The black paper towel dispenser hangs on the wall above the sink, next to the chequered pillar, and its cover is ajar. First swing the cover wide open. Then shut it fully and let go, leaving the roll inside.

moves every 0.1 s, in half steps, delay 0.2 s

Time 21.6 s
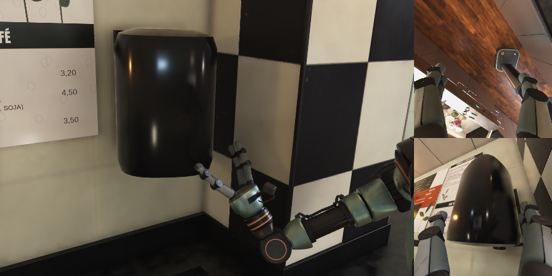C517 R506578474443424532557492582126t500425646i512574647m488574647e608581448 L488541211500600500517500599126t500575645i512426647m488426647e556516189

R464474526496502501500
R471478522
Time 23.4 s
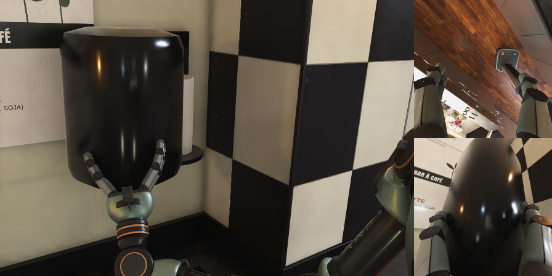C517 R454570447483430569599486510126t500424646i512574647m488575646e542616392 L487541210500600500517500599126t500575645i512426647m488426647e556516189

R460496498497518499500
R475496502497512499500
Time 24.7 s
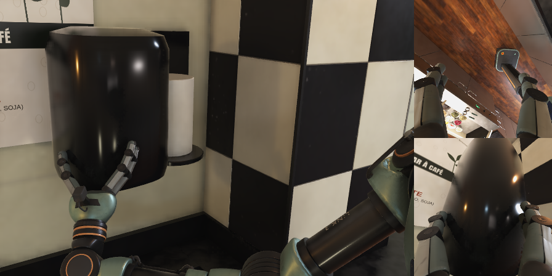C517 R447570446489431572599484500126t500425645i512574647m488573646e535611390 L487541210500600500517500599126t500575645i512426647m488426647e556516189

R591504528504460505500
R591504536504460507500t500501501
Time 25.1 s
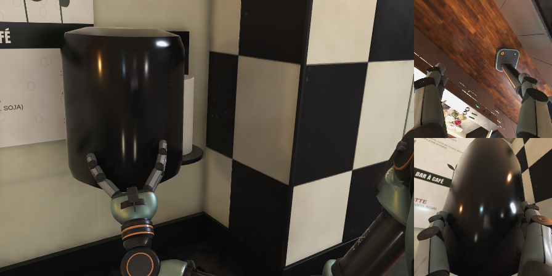C517 R465571450472429565596487526126t500425646i512574647m488572647e562622399 L487541210500600500517500599126t500575645i512426647m488426647e556516189

R581502556502458508500m500499500
R575502562501460508500
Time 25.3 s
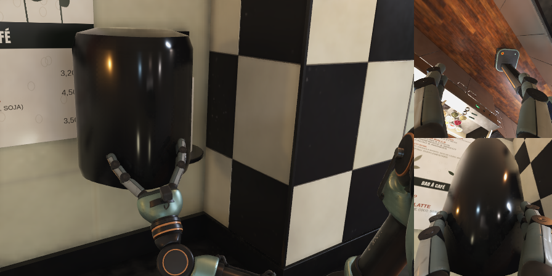C517 R474571454464427559591489541126t500425646i512574647m488572648e577621411 L487541210500600500517500599126t500575645i512426647m488426647e556516189

R570502568500462506500m500500499
R561502566500464506500t500500499m500501500
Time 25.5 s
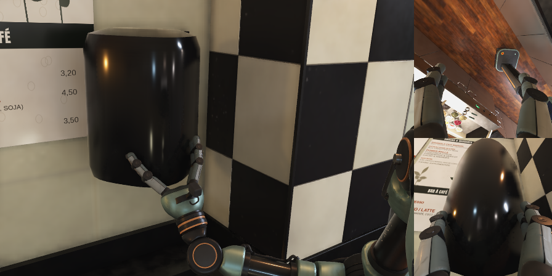C517 R482572460457426552583490555126t500425646i512574647m488572648e589614424 L487541211500600500517500599126t500575645i512426647m488426647e556516189

R552502563497468505500m500501500
R541500556497474505500
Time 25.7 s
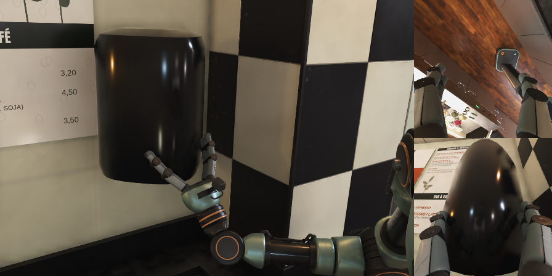C517 R489572467451425545574491567126t500426646i512574647m488572647e598602436 L488541211500600500517500599126t500575645i512426647m488426647e556516189

R532498547499480504500t500499500
R529498543501484502500m500501500
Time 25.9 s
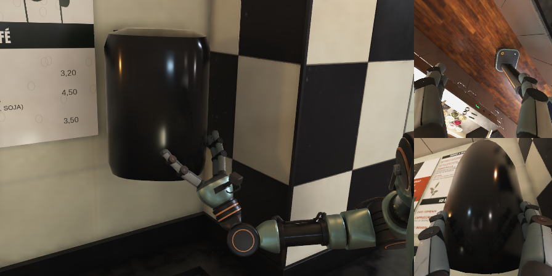C517 R494572473446425539565493576126t500426645i512574647m488574647e602592444 L488540211500600500517500599126t500575645i512426647m488426647e556516189

R529498539501490502500
R531496532499500503500
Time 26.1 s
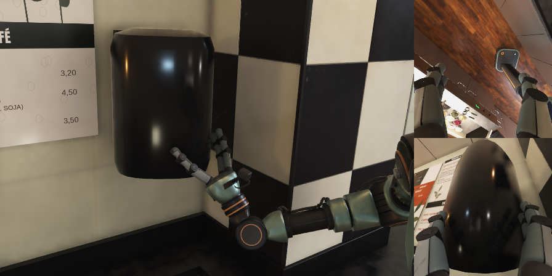C517 R497572478444425535559493580126t500425645i512574647m488573647e603584449 L487541211500600500517500599126t500575645i512426647m488426647e556516189

R536496528499512503500
R536498522500522500500
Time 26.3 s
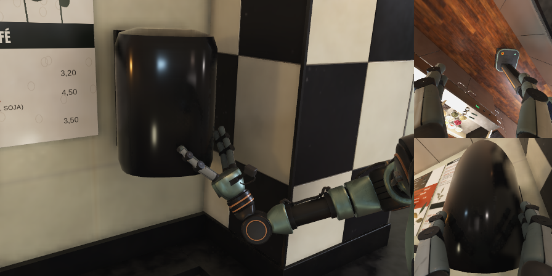C517 R500572482443425533557493582126t500425645i512574647m488574647e603579451 L487541211500600500517500599126t500575645i512426647m488426647e556516189

R537498516500528500500
R537496511501534502500
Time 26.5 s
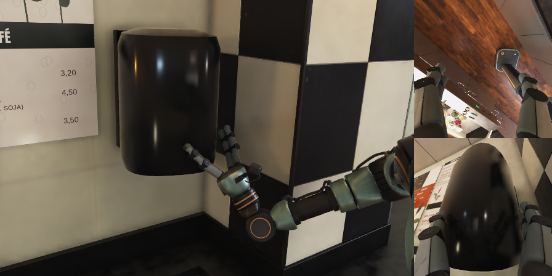C517 R505572486446425538563494577126t500425646i512574647m488575647e603575453 L487541211500600500517500599126t500575645i512426647m488426647e556516189

R536496507501538502500
R533498506500542500500
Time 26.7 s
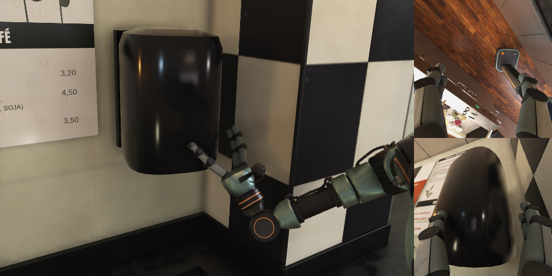C517 R508572487451424544572494569126t500425646i512574647m488575647e604574453 L487541211500600500517500599126t500575645i512426647m488426647e556516189

R530498503500542500500
R527498500501544502500
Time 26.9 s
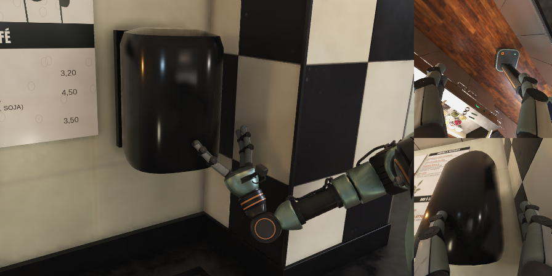C517 R511572488456424549579493561126t500425646i512574647m488575647e604575452 L487541211500600500517500599126t500575645i512426647m488426647e556516189

R524498496501544502500
R520498496500544500500
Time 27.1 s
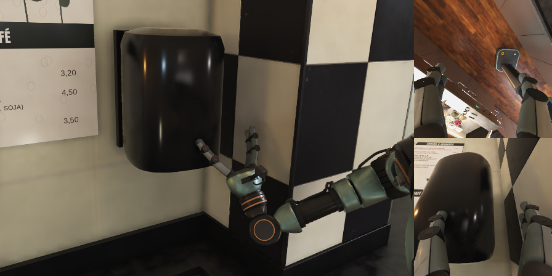C517 R514572488465424555588493547126t500425646i512574647m488575647e605581450 L487541211500600500517500599126t500575645i512426647m488426647e556516189

R515496495500544500500
R513498494500542500500
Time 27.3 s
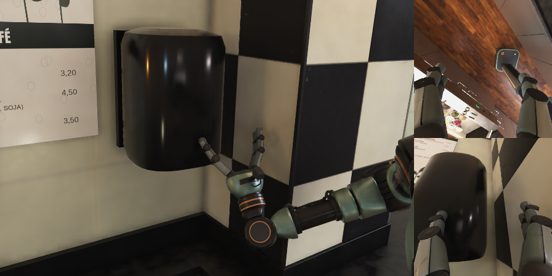C517 R517572488475424560595494531126t500425646i512574647m488575647e604587446 L487541211500600500517500599126t500575645i512426647m488426647e556516189

R508498493500540500500
R507498496500528500500
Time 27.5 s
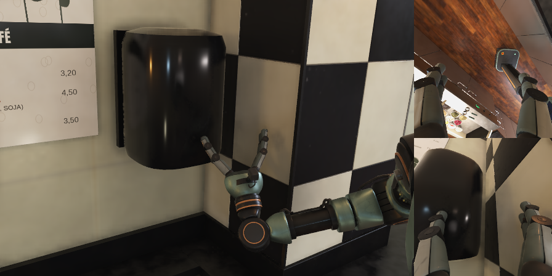C517 R518572488486424564599494514126t500425646i512574647m488575647e602594443 L487541211500600500517500599126t500575645i512426647m488426647e556516189

R506500504500518500500
hold
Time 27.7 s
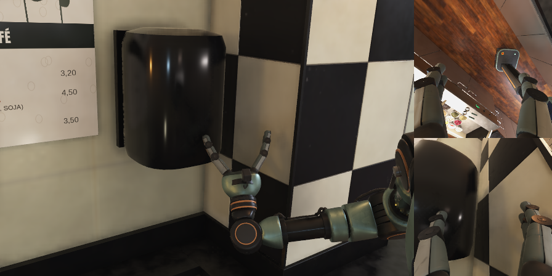C517 R519572486495424565600494501126t500424645i512574647m488575647e599598440 L487541210500600500517500599126t500575645i512426647m488426647e556516189

Rt500501500
hold
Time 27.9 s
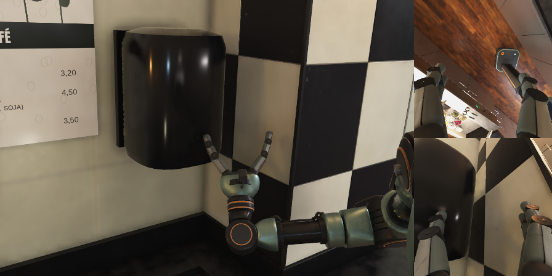C517 R520572486498424565600494497126t500424645i512574647m488575647e598599439 L488541210500600500517500599126t500575645i512426647m488426647e556516189

Rt500501500
R502500508
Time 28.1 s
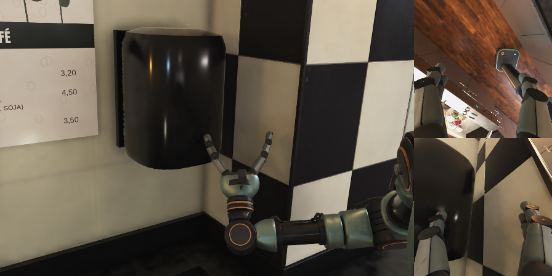C517 R520572486497424565600494497126t500425645i512574647m488575647e598599439 L488541210500600500517500599126t500575645i512426647m488426647e556516189

R511502490
R522502465
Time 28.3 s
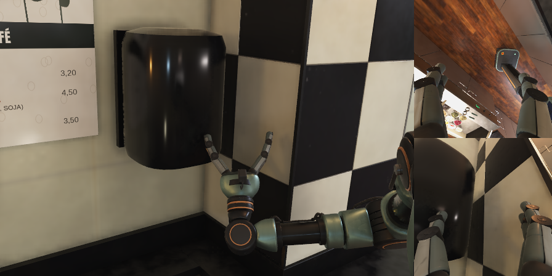C517 R520572486497424565600494497126t500425645i512574647m488575647e598599439 L488541210500600500517500599126t500575645i512426647m488426647e556516189

R535504438
R543504419
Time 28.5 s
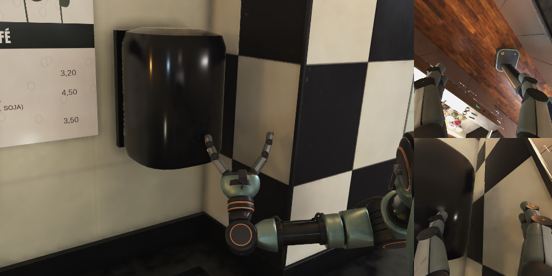C517 R521572484498424565600494496126t500425645i512574647m488575647e601599438 L487541211500600500517500599126t500575645i512426647m488426647e556516189

R545502412
R543502419
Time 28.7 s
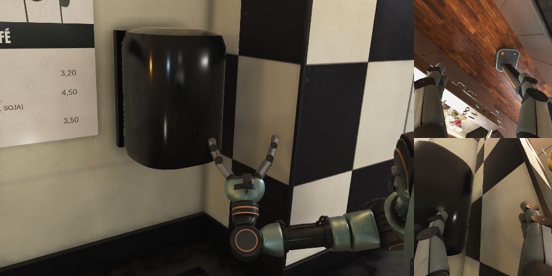C517 R525573477498425566600493496126t500425645i512574647m488575647e605600436 L487540211500600500517500599126t500575645i512426647m488426647e556516189

R532502442
R520502464
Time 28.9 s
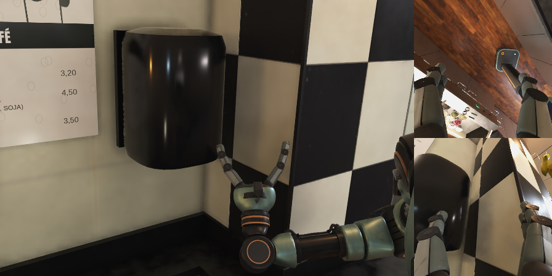C517 R529573467498425566600494496126t500425645i512574647m488575647e609603431 L488541211500600500517500599126t500575645i512426647m488426647e556516189

R510500484
hold
